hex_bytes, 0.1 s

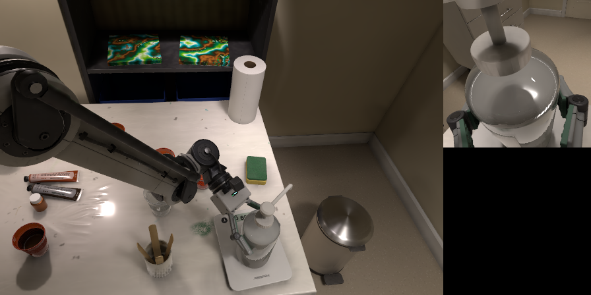R 153 716 349, 64 42 -65, -71 0 -70, 89. Camera 837, 6 74 67, 100 -7 0

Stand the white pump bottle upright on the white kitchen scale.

7F87FF80180080080073D
